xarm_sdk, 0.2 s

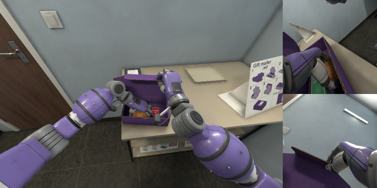R 531 -39 1061, 81 29 -51, 53 1 85, 5, tips 16 37 124, 21 56 125, 4 57 126, -14 58 124. L 478 45 838, 1 0 -100, -3 100 0, 71, tips 15 -4 124, 22 -90 125, 4 -90 124, -12 -90 121. Base. Camera 149 7 1357, 70 6 -72, 9 -100 0
right.set_servo_cartesian([530.9, -38.8, 1061.2, 121.1, -8.4, 104.9])
right.set_gripper_position(40)
right.move_thumb(15.6, 37.2, 124.2)
right.move_index(21.2, 56.0, 124.9)
right.move_middle(4.0, 57.5, 126.4)
right.move_ring(-13.9, 57.7, 124.0)
left.set_servo_cartesian([478.1, 44.5, 837.9, -180.0, 0.5, -178.1])
left.set_gripper_position(627)
left.move_thumb(15.3, -3.9, 124.3)
left.move_index(21.5, -89.6, 125.4)
left.move_middle(4.2, -90.0, 124.3)
left.move_ring(-12.3, -89.8, 121.2)
base.move(0.0, 0.0, 0.0)

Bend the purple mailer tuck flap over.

right.set_servo_cartesian([531.6, -38.8, 1060.7, 121.1, -8.5, 104.8])
right.set_gripper_position(184)
right.move_thumb(15.6, 28.5, 124.2)
right.move_index(21.2, 65.0, 124.9)
right.move_middle(3.9, 66.1, 125.3)
right.move_ring(-13.4, 68.7, 122.0)
left.set_servo_cartesian([477.5, 45.7, 834.4, -180.2, 0.3, -178.1])
left.set_gripper_position(493)
left.move_thumb(15.3, -26.0, 123.3)
left.move_index(21.4, -78.6, 125.4)
left.move_middle(4.2, -83.0, 123.6)
left.move_ring(-12.5, -86.5, 121.6)
base.move(0.0, -0.2, 0.0)
